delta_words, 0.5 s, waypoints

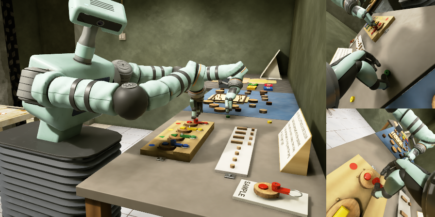R 125 273 1002, 0 100 0, 38 0 92, 16, tips 14 20 91, 14 59 92, 5 37 62. L 289 296 1178, -1 100 0, 38 0 92, 15, tips 14 -20 90, 14 -59 92, 5 -36 62. Base. Camera 1118, 0 23 97, 100 -1 0

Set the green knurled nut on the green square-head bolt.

R up 3 close 1t500500500i500500500m500500501 L down 4 ccw 1 close 1t500499500i500501500m500500499 B500500500
